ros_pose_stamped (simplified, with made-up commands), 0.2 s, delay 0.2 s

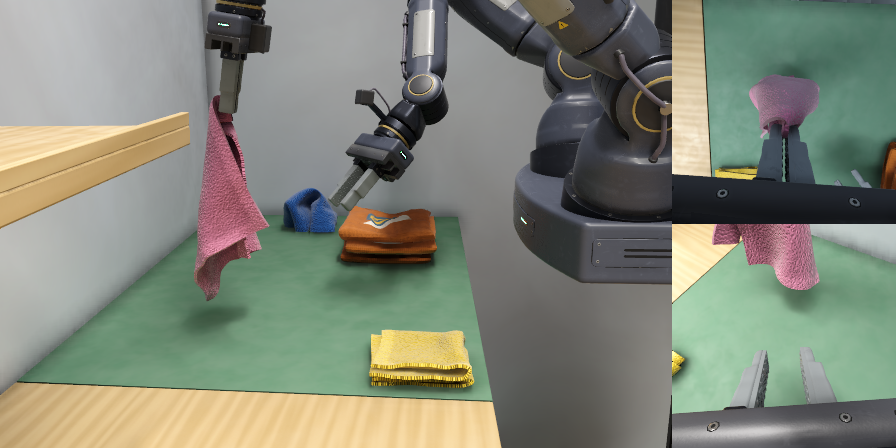R 456 -2 945, 59 44 -68, 60 -80 0, 29. L 599 132 1111, 17 -1 -99, -6 -100 0, 3. Base. Camera 336 1107 1192, 11 -96 -25, -99 -11 -2
right_pose: {position: {x: 0.4558, y: -0.0016, z: 0.9454}, orientation: {x: -0.868, y: -0.292, z: -0.381, w: 0.126}}
right_gripper: {position: 0.0286}
left_pose: {position: {x: 0.5995, y: 0.1320, z: 1.1111}, orientation: {x: 0.996, y: -0.030, z: 0.086, w: 0.003}}
left_gripper: {position: 0.0026}
base: {forward: 0.0000, left: 0.0000, turn_left: 0.000}

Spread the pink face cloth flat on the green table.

right_pose: {position: {x: 0.4491, y: 0.0199, z: 0.9461}, orientation: {x: -0.882, y: -0.246, z: -0.387, w: 0.105}}
left_pose: {position: {x: 0.6075, y: 0.1315, z: 1.1104}, orientation: {x: 0.994, y: 0.075, z: 0.084, w: -0.007}}
left_gripper: {position: 0.0009}
